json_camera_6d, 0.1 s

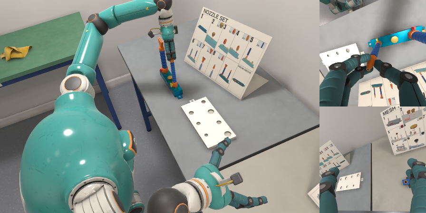R 190 150 594, 75 -12 65, 40 86 -31, 126, tips 0 -75 146, 12 74 147, -12 74 147. L 53 -222 1136, 17 79 58, 1 -59 81, 1, tips 0 10 144, 12 -11 146, -12 -6 145. Base. Camera 885, -14 -68 -72
{"right": {"position": [0.190, 0.150, 0.594], "rotation": [0.526, -0.493, -0.693, 0.401, 0.863, -0.309], "gripper": 0.126, "thumb": [0.000, -0.075, 0.146], "index": [0.012, 0.074, 0.147], "middle": [-0.012, 0.074, 0.147]}, "left": {"position": [0.053, -0.222, 1.136], "rotation": [-0.985, 0.135, 0.106, 0.005, -0.593, 0.805], "gripper": 0.001, "thumb": [0.000, 0.010, 0.144], "index": [0.012, -0.011, 0.146], "middle": [-0.012, -0.006, 0.145]}, "base": [0.000, 0.000, 0.000]}

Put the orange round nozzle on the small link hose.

{"right": {"position": [0.190, 0.150, 0.594], "rotation": [0.526, -0.493, -0.693, 0.401, 0.863, -0.309], "gripper": 0.126, "thumb": [0.000, -0.075, 0.146], "index": [0.012, 0.074, 0.147], "middle": [-0.012, 0.074, 0.147]}, "left": {"position": [0.054, -0.218, 1.140], "rotation": [-0.985, 0.137, 0.105, 0.004, -0.593, 0.805], "gripper": 0.000, "thumb": [0.000, -0.017, 0.128], "index": [0.012, 0.017, 0.130], "middle": [-0.012, 0.014, 0.134]}, "base": [0.000, 0.000, 0.000]}
